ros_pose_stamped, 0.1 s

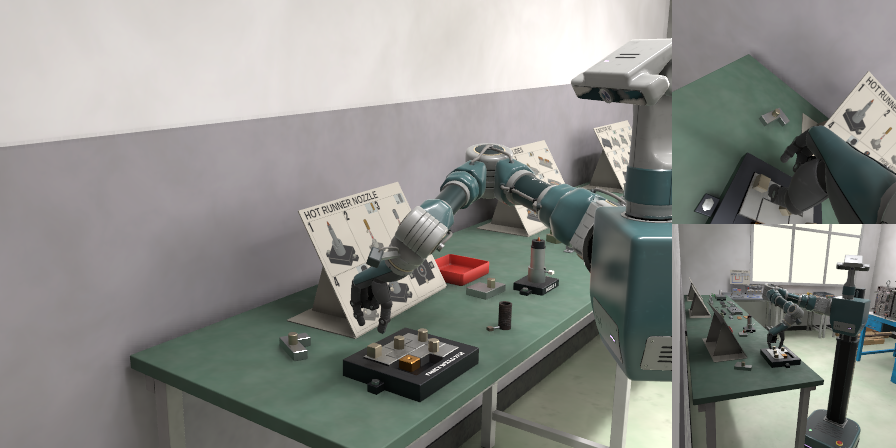R 466 -241 101, 0 -3 -100, 76 -65 2, 21, tips 15 22 125, 15 72 126, 6 43 72, -10 40 63, -21 40 56. Base. Camera 423 1071 610, 8 -97 -23, -100 -8 -1
pose: {position: {x: 0.4662, y: -0.2409, z: 0.1015}, orientation: {x: 0.907, y: 0.420, z: -0.006, w: 0.013}}
gripper: {position: 0.0205}
thumb: {thumb_x: 0.0152, thumb_y: 0.0217, thumb_z: 0.1245}
index: {index_x: 0.0154, index_y: 0.0715, index_z: 0.1257}
middle: {middle_x: 0.0061, middle_y: 0.0429, middle_z: 0.0722}
ring: {ring_x: -0.0101, ring_y: 0.0402, ring_z: 0.0631}
little: {little_x: -0.0214, little_y: 0.0395, little_z: 0.0562}
base: {forward: 0.0000, left: 0.0000, turn_left: 0.000}

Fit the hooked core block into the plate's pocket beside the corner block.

pose: {position: {x: 0.4860, y: -0.2509, z: 0.1098}, orientation: {x: 0.937, y: 0.348, z: -0.006, w: 0.021}}
thumb: {thumb_x: 0.0154, thumb_y: 0.0213, thumb_z: 0.1245}
index: {index_x: 0.0153, index_y: 0.0714, index_z: 0.1256}
middle: {middle_x: 0.0061, middle_y: 0.0439, middle_z: 0.0742}
ring: {ring_x: -0.0101, ring_y: 0.0402, ring_z: 0.0651}
little: {little_x: -0.0214, little_y: 0.0395, little_z: 0.0576}
base: {forward: 0.0001, left: 0.0001, turn_left: 0.000}
